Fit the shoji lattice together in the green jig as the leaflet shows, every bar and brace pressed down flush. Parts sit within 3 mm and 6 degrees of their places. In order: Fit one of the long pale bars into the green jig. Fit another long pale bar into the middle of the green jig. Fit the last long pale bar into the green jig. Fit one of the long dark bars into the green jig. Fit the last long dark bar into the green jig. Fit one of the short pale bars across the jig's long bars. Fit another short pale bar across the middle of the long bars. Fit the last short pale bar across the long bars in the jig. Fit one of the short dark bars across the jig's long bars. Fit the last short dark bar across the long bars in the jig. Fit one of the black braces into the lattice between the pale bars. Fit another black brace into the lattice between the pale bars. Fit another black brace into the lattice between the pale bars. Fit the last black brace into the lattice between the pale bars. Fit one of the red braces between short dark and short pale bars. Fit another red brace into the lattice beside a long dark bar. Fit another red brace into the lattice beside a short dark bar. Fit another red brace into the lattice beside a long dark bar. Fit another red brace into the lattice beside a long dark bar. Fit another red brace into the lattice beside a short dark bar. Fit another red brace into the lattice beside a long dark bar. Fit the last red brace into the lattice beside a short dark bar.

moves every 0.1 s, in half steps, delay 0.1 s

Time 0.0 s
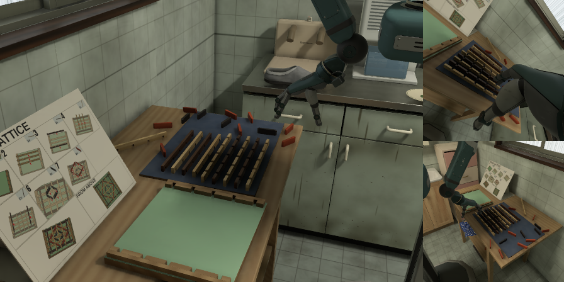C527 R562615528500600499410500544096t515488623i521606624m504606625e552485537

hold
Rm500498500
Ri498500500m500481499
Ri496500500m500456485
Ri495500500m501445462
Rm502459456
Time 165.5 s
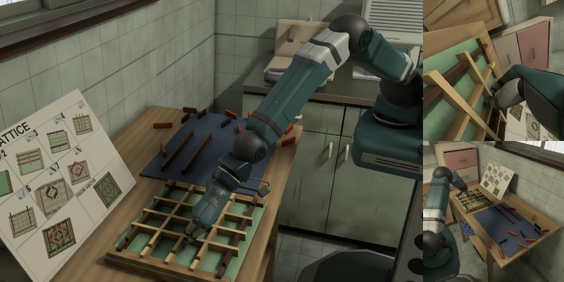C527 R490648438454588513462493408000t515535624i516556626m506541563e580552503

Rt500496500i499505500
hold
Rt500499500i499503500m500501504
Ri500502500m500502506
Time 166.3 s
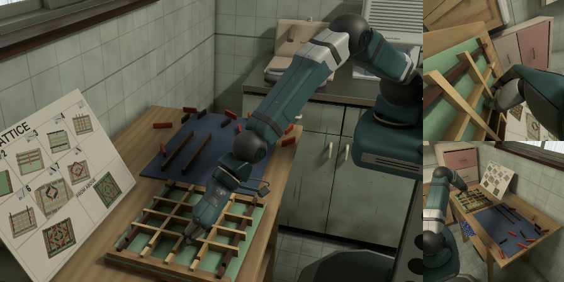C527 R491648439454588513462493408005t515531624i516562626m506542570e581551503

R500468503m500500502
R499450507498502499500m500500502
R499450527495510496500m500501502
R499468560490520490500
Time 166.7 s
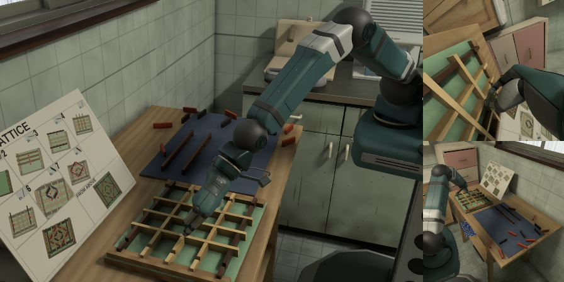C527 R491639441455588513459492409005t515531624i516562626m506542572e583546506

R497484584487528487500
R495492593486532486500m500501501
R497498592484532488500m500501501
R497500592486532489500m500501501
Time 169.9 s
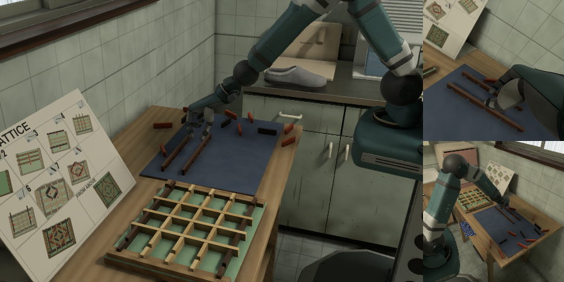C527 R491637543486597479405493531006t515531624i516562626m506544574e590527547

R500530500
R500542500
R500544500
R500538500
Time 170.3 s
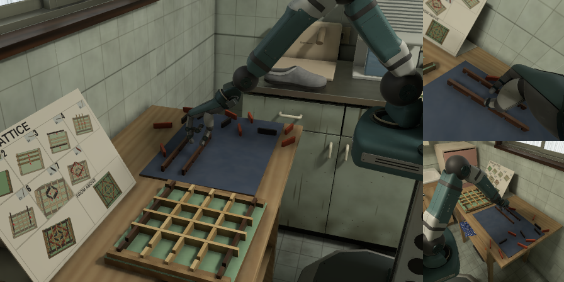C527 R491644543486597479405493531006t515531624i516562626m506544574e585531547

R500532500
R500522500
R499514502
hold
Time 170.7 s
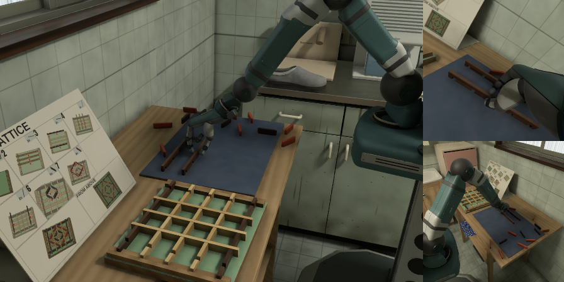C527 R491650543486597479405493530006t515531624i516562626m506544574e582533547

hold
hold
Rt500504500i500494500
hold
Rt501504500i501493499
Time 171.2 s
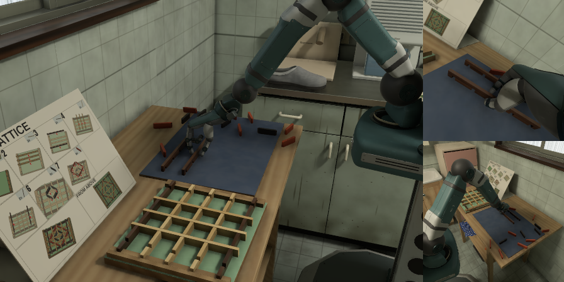C527 R491651543486597479405493531003t515533624i516559626m506544574e581534547

Rt500504500i501493499
Rt500502500i500496500
Rt500503499i500496499
Rt501507498i501492497m500500497
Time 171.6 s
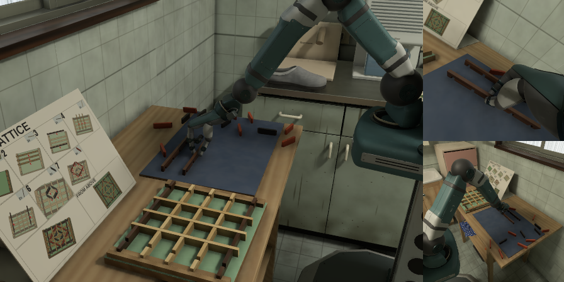C527 R491651543486597479405493531000t515535625i516555626m506544574e582534547

Rt501509497i502490496
R500498500m500500497
R500490500t501511497i502490497m500500497
R500480500m500500497
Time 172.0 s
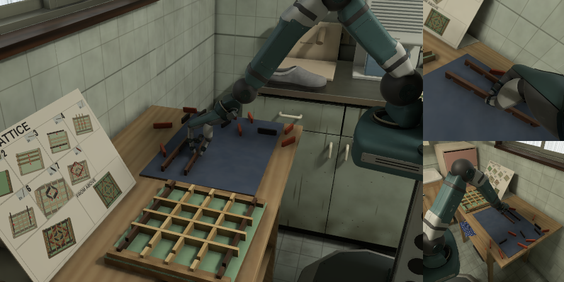C527 R491651543486597479405493531000t515536624i517554626m506544571e582534547

R501460498m500500497
R501442493502498501500
R504436470506488502500i501489496m500500497
R505438442510478500500
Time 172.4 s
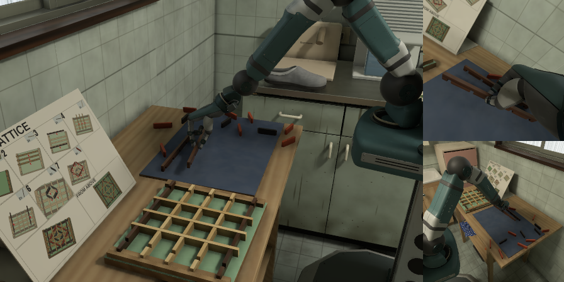C527 R491643543486597479405493530000t515536624i517554626m506544568e586530547

R505456425513472503500
R506476415515468504500t502510497m500500497
R505486413515466504500
R507488411515466504500
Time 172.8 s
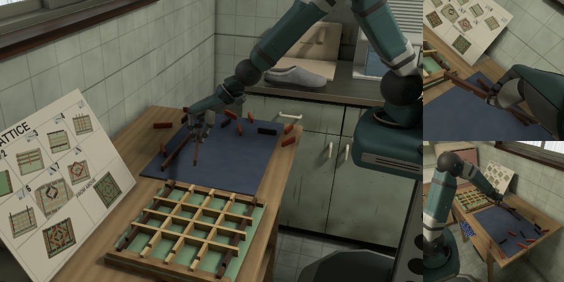C527 R492633526488598487401488506000t515536624i516554626m506544564e593526541

R508490409513466506500
R508490409513466506500
R508490409513468506500
R509490408513468506500
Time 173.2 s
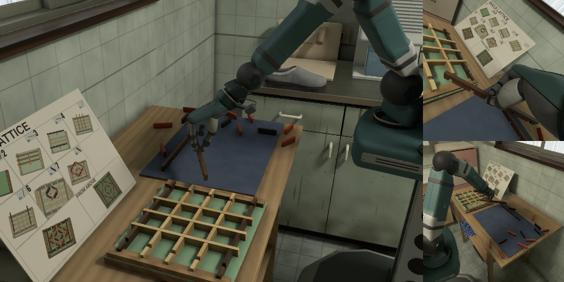C527 R493631510486599494403486483000t515536624i516554626m506544563e593526536

R509490408514466508500
R509488408514468508500
R509490408514468508500
R510490406513468510500
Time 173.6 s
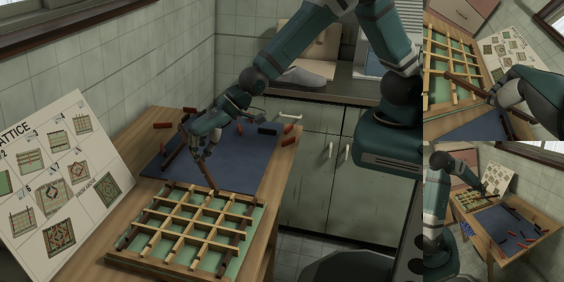C527 R494629492482598501411484458000t515536624i516554626m506544563e593527530

R510490406513468510500
R512488407513468510500
R510488406514468511500
R511490405514468511500
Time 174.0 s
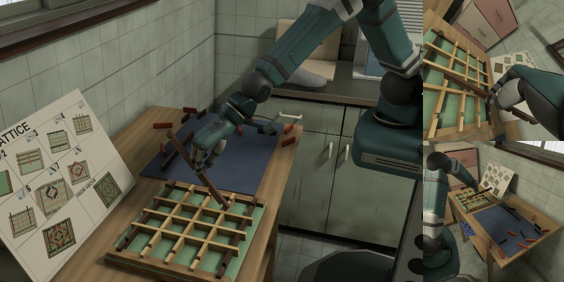C527 R496626472474596506425484436000t515536624i516554626m506544563e593529523

R511490405513468513500
R511488402513468513500
R511488402513468513500
R513490403512470514500
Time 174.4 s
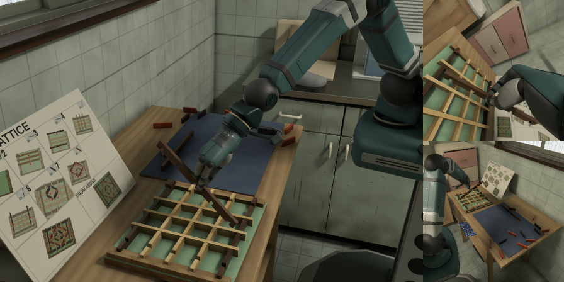C527 R497623450463592509447487416000t515536624i516554626m506544563e592534513

R513490403512470514500
R512488410510472513500
R510492432507480511500
R507496455504486508500
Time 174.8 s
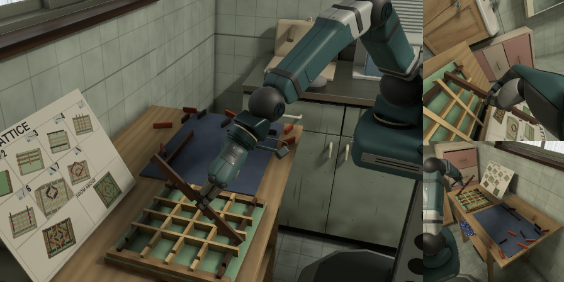C527 R499621430452587508466491406000t515536624i516554626m506544563e591539506

R505496478
hold
hold
hold
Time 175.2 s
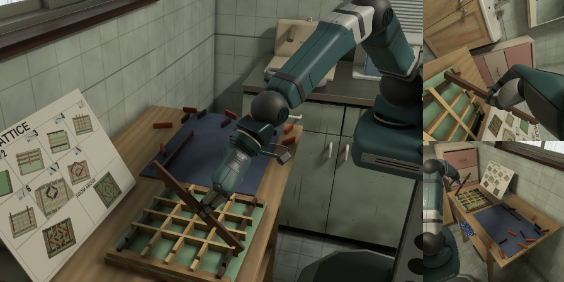C527 R499621426449586507471491405000t515536624i516554626m506544563e591540504

Rt503510497i502490496m499498500
R500500500
Rt502510497
Rm500498500
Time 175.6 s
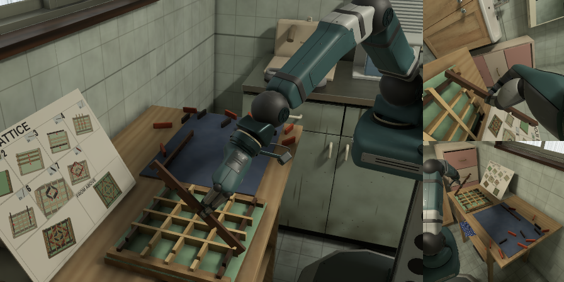C527 R499621426449586507471491405000t516536624i517554626m505542563e591540504

hold
hold
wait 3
R497510500502500497500
R496522502502502494500
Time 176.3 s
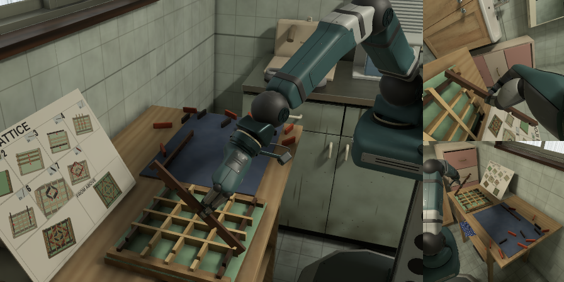C527 R499621426450586507471491405000t516536624i517554626m506541563e591540504

R494532501503502492500
R496532499502502494500
R497528500501502496500
R498522503
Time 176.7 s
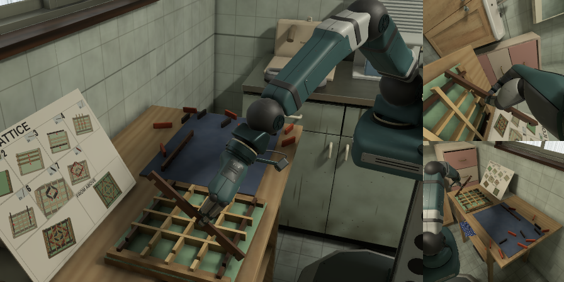C527 R498627426454588510469494405000t516536624i517554626m506541563e589543502

R492520504502500501500
R485522506500500503500
R481526505500500503500
R482526506500500503500
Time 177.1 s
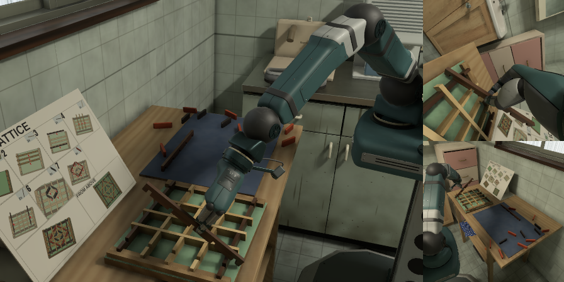C527 R496632427454588511468495405000t515536624i517554626m506541563e587546502

R485526506500500503500
R486528504500500503500
R488528503500500503500
R492528504
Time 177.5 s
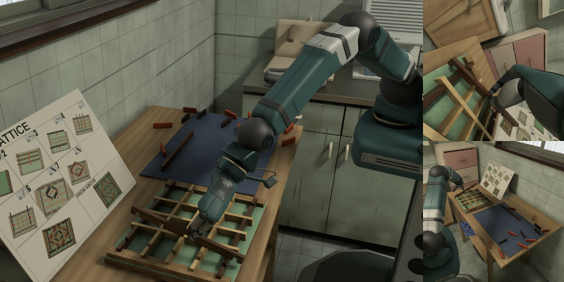C527 R493638428452587511468495405000t516536624i517554626m506541563e583551500

R495520503
R496514502
hold
hold
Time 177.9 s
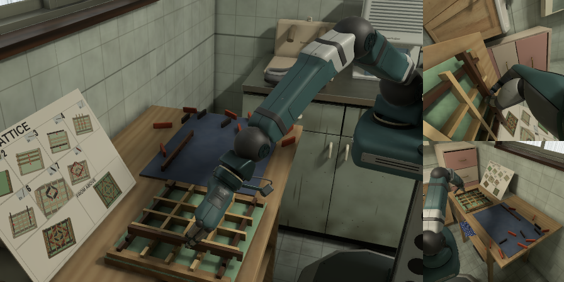C527 R491643428451587511468495405000t516536624i517554626m506541563e582553500

R497494500
R492490497
R486492492500502497500
R480496490499504494500
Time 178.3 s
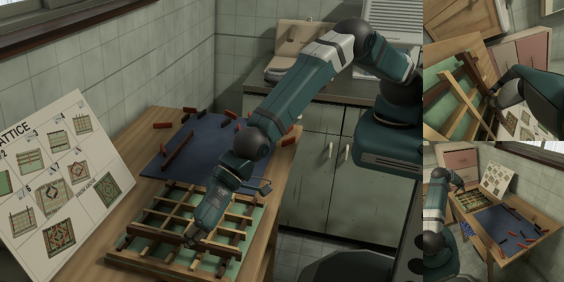C527 R491642428451587512468495405000t516536624i517554626m506541563e582553500

R477498487499506492500
R479498488499506492500
R488500493499504494500
hold
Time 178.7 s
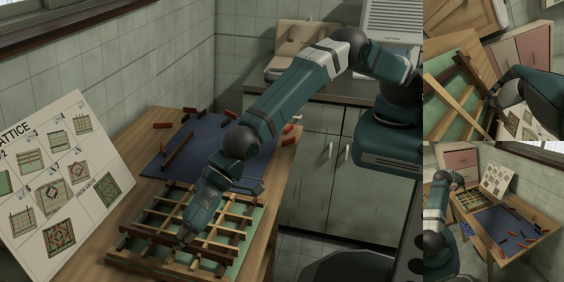C527 R486641425457589513464496407000t516536624i517554626m506541563e579559498

hold
hold
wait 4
R500502500
R500506500
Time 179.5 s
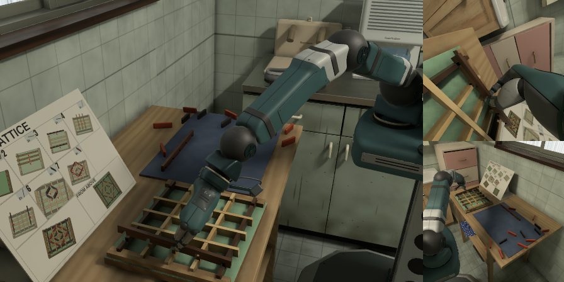C527 R486641425458590513463496407000t516536624i517554626m506541563e579559498

R500508500497502500500
R502506501
R502506501
R500506500
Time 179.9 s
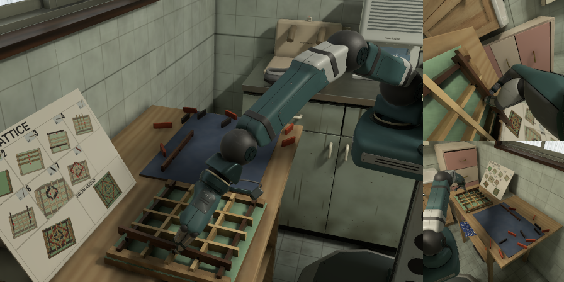C527 R486643425458590512463495407000t516536624i517554626m506541563e579560498

R500510500
R500510500
hold
hold
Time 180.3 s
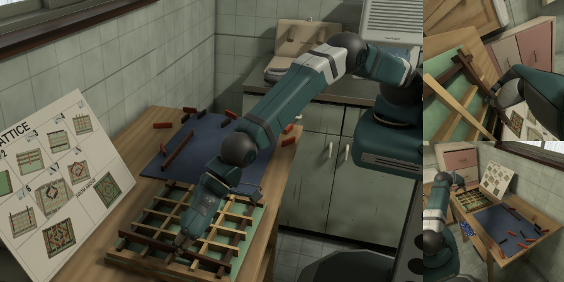C527 R486645425458590512463495407000t516536624i517554626m506541563e578561497

hold
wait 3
R500504503
R499506502
R499508502
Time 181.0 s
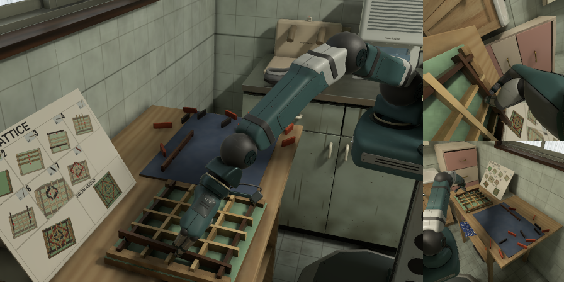C527 R486646425458590512463495407000t516536624i517554626m506541563e578561497

R500508500
R502510501
R500510500
hold
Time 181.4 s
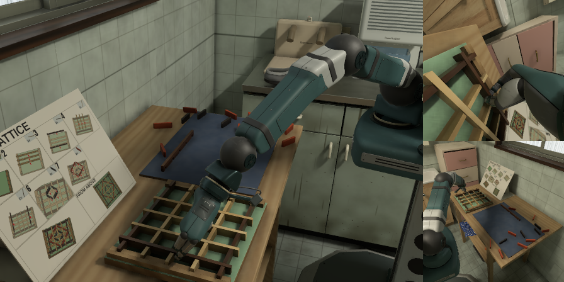C527 R486648425458590513463495407000t515536624i517554626m506541563e578562497

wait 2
Rt501508498i501493498
Rt500503499i500497499
Rt500499500i500501500
Rt500497500i500503500
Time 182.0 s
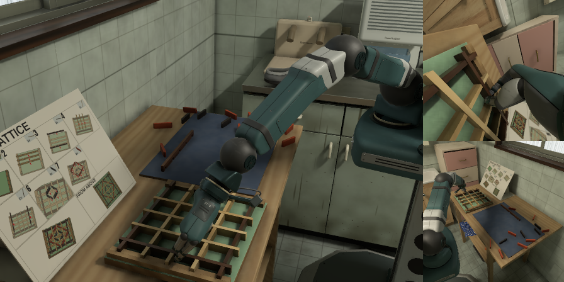C527 R486648425458590513463495407000t515535625i516555626m506541563e578562497

Rt500495500i499505500
Rt500495499i499508499m500501504
Rt500498500i499506500m500502508
Rm501502506
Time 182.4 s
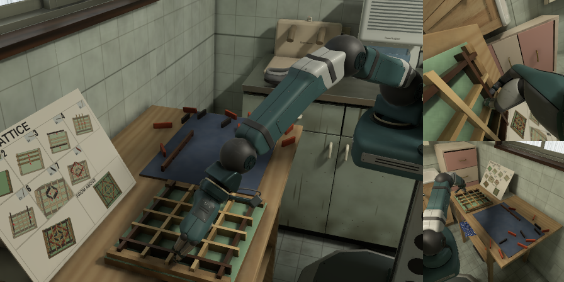C527 R486648425458590513463495407005t515530624i516559625m506541566e578562497

Rt500501500
R500500500m500500502
R500498500m500500502
R500490500i499503500m500500502
R500478500i499503500m500501502
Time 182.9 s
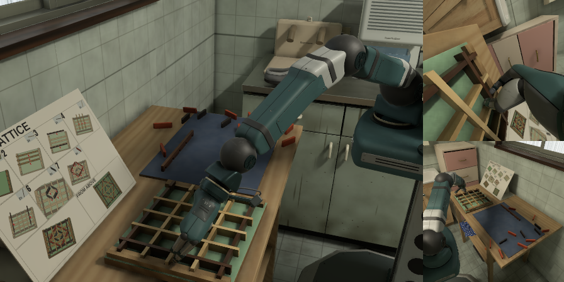C527 R486647425458590513463495407006t515531624i516562625m506542572e578562497

R501460506500502500500i499501500
R499450517498504499500i500499500m500501502
R493458551495514493500
R490478584490526490500
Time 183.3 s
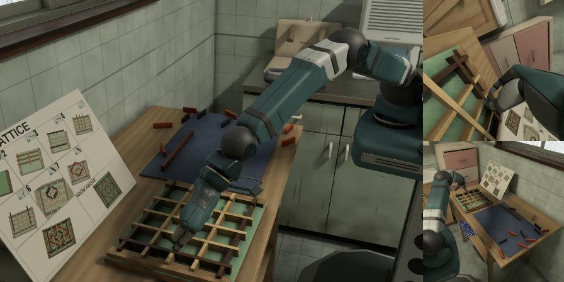C527 R486640427458590512461495408007t515531624i515563625m506543573e579557499

R490492604487532487500
R489498608487532487500
R487498607487532490500
R486498608486534489500
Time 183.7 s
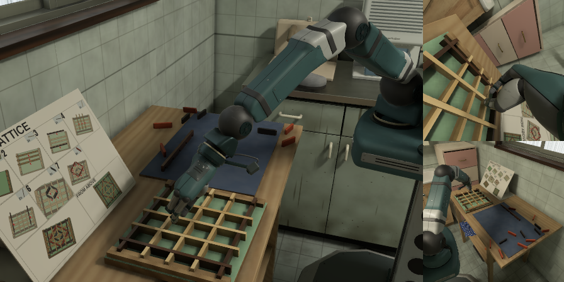C527 R484637447468594512442491419006t515531624i515562625m507543574e580548508

R487498610486534489500
R487500607487534490500
R487500607487532490500
R487500607486534492500
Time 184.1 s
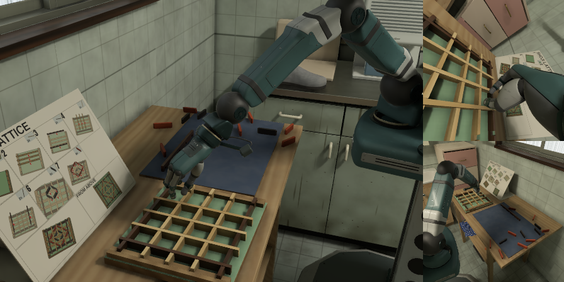C527 R482637469478597508423488437006t515531624i515562625m507543574e581541518

R488498605486534492500
R488500605488534493500
R488500603488532493500
R488500603487534494500
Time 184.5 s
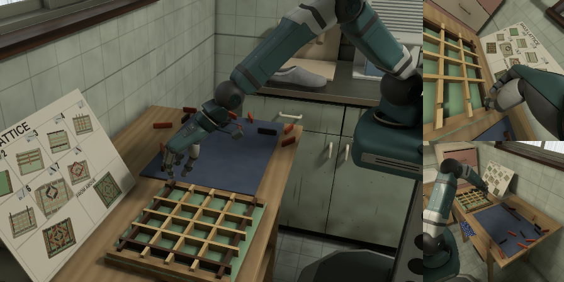C527 R480637493486599502408487463006t515531624i515562625m507543574e581536529

R490498604487534494500
R490500604487534494500
R491500602485534496500
R491500602487534497500
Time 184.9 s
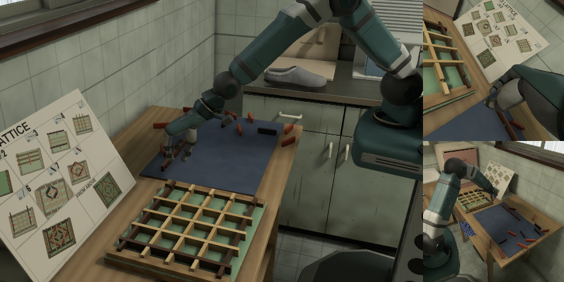C527 R478637514489599494401489489006t515531624i515562625m507543574e581535537

R491500602487534497500
R491500602487534497500
R492500598487532497500
R492500591487530497500
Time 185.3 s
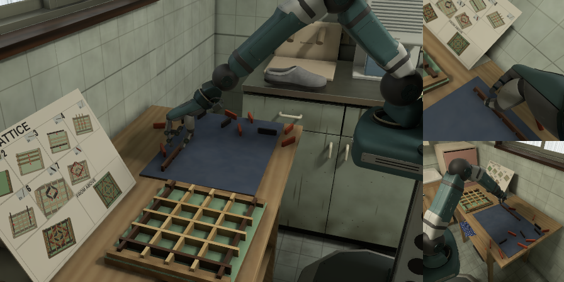C527 R477637533489599487401490512006t515531624i515562625m507543574e581534543

R496500570490524500500
R497500546494514501500
R499498524498506499500
hold
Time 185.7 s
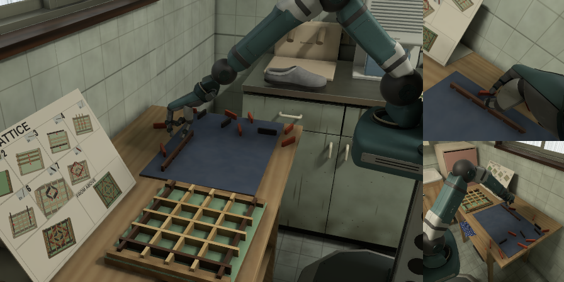C527 R476637547487597481405493530006t515531624i515562625m507543574e581535549

hold
hold
hold
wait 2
R500514500
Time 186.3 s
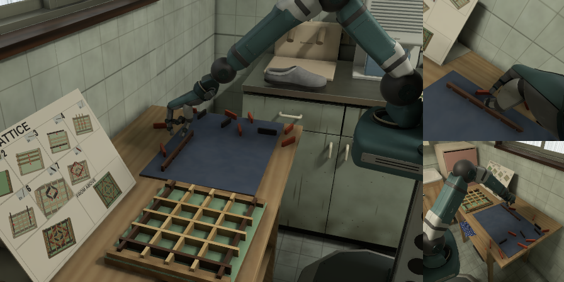C527 R476637548487597481405493531006t515531624i515562625m507543574e581535549

R500530500
R500542500
R500546500
R502540501
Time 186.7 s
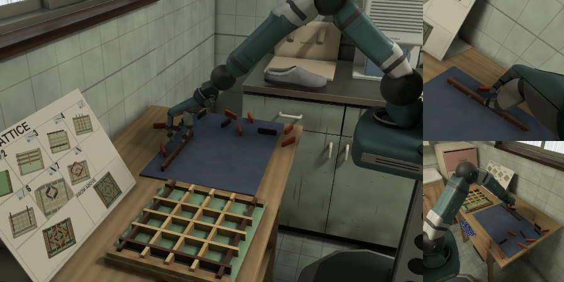C527 R476645548488597481405494530006t515531624i515562625m507543574e577538549

R502530501
R500522500
R499514502
R499506502
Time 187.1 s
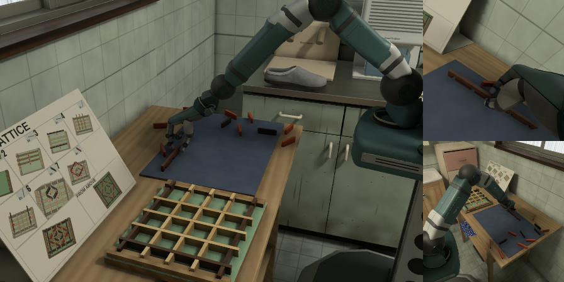C527 R476650548487597482405494530006t515531624i515562625m507543574e574541549

hold
hold
Rt500504500i501495500
hold
Rt500504500i500495500
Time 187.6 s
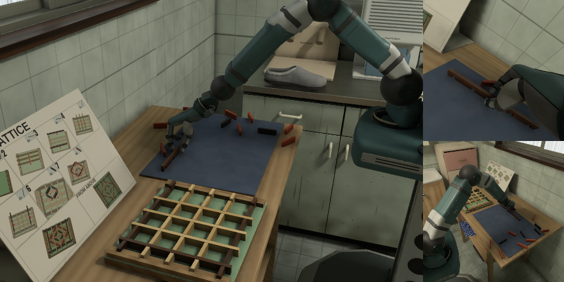C527 R476651548487597482405493531002t515534624i516559625m507544574e574541549

Rt500504500i500495500
Rt500504500i500495500
Rt500501500i500499500
Rt500503499i501495498m500500499
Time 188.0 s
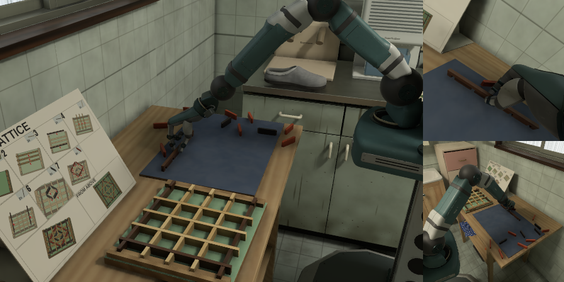C527 R476650548487597482405493531000t515536625i516556626m507544574e574541549

Rt501507497i502492496m500500497
Rt501509497i502490496
Rm500500497
R500494500t501509497m500500497
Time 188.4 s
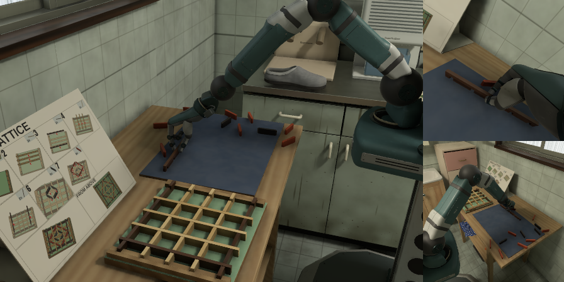C527 R476651548487597482405493531000t515536624i517555625m507544572e574541549

R500486500m500500497
R501470498m500500497
R501452498
R506438489503494502500m500500497
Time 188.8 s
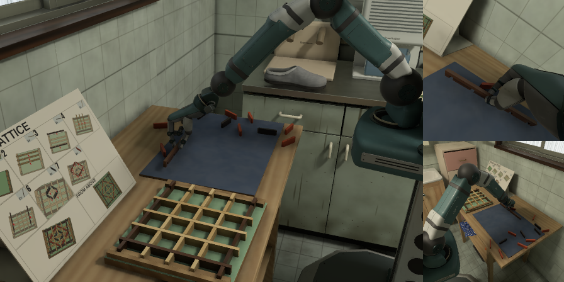C527 R476645548487597481405493530000t515537624i517555625m507544568e577538549

R515428474508486503500
R523436457513478503500m500500497
R529458447518472504500
R531476441518470506500
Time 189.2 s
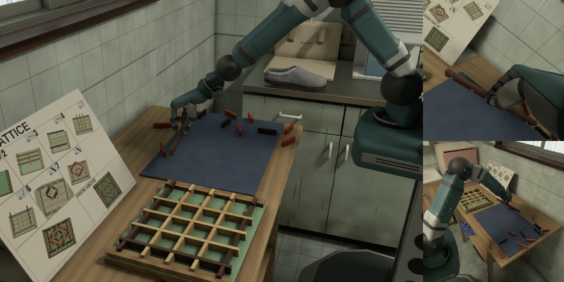C527 R480633542487598487402489518000t515537624i517555625m507544565e584532547

R533484439518470506500m500501498
R533488439516470505500
R533490439516470505500
R533488439518470506500
